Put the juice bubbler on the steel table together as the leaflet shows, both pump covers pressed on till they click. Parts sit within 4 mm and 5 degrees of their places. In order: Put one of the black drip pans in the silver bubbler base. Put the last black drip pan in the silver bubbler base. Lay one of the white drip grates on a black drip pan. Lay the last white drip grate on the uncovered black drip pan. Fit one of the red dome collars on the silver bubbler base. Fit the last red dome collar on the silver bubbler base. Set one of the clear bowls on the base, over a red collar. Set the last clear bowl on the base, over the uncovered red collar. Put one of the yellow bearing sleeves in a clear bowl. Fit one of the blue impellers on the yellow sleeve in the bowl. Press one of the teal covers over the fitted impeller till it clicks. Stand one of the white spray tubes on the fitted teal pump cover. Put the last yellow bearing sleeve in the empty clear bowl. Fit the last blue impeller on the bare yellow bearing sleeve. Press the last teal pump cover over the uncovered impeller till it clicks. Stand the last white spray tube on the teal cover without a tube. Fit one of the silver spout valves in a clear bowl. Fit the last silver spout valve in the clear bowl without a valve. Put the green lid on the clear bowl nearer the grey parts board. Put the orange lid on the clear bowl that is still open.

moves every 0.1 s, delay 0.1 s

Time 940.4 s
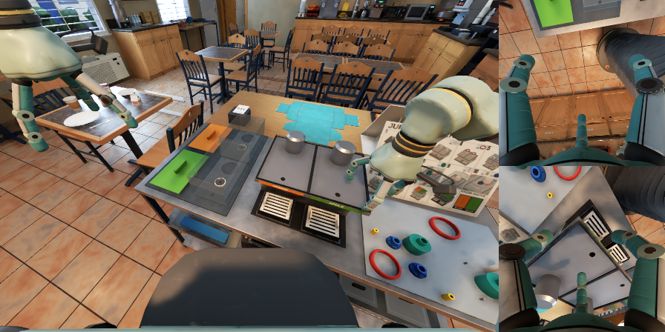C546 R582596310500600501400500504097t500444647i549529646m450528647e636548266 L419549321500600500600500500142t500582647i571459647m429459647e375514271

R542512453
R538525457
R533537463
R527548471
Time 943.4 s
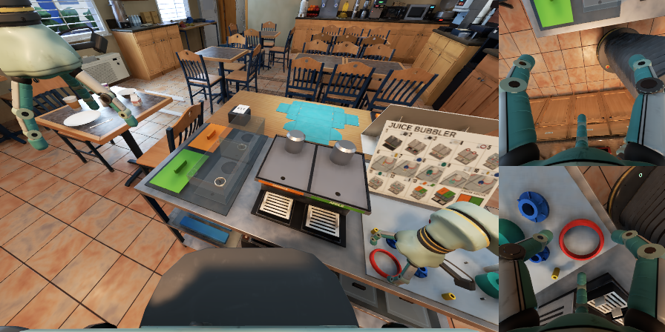C546 R607645282500600500400500503097t500444647i549529646m450528647e644560228 L419548322500600500600500500142t500582647i571459647m429459647e375513272

R499518499t500504500i495497500m504498500
R499511499i495497500m504498500
Ri496497500m504498500
Rt500502500i496497500m504498500
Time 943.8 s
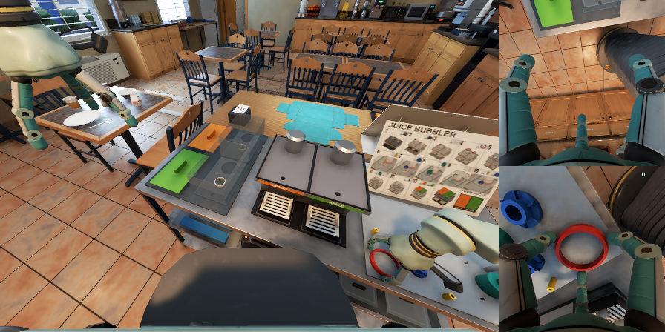C546 R607652282500600500400500503086t500448647i543525646m455526647e644561232 L419548322500600500600500500142t500582647i571459647m429459647e375513272

Rt500504500i496497500m504498500
Ri500500501m504498500
Ri495497500m505497500
Rt500507499i489494499m511494499
R500497499t500511498i483490496m515491497
R500488499
R500477499i485492497
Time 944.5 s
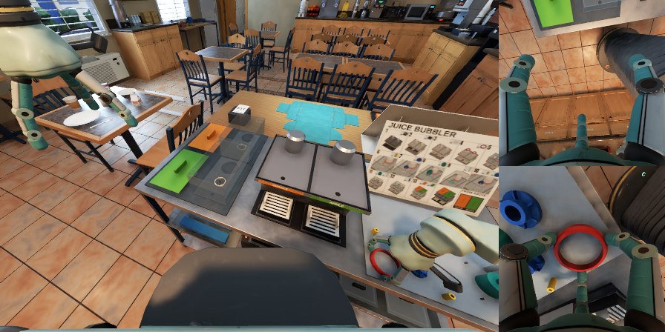C546 R607651282500600500400500503080t500450647i541523647m459524647e644561232 L419548322500600500600500500142t500582647i571459647m429459647e375513272

R499464499t500511499
R499455499
R499446499
R500440500
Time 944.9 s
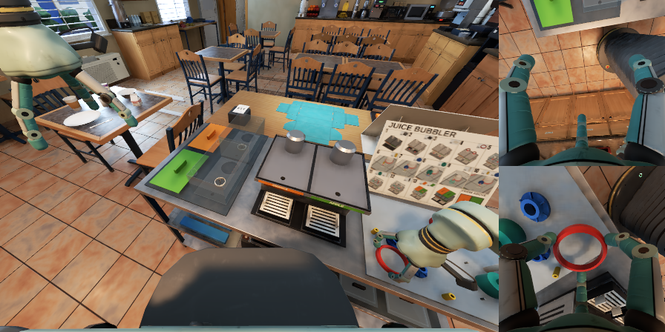C546 R607641282500600500400500503080t500450646i540523646m459523646e644559227 L419548321500600500600500500142t500582647i571459647m429459647e375513272

R499437501e500500493 Le500500501
R498436502
R497435504
R496435505
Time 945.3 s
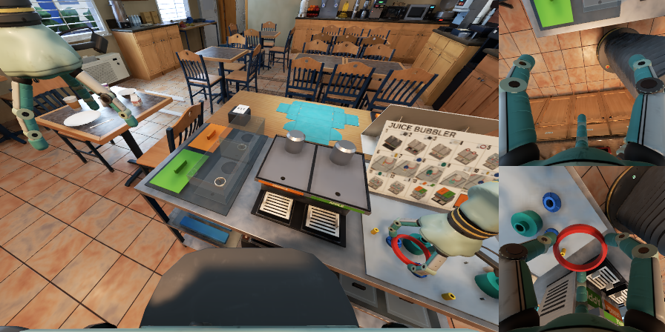C546 R607620283500600501400500503080t500450646i540523646m459523646e644559223 L419549322500600500600500500142t500582647i571459647m429459647e375513272

R494435507
R491437511
R485443521
R478453532e494480558
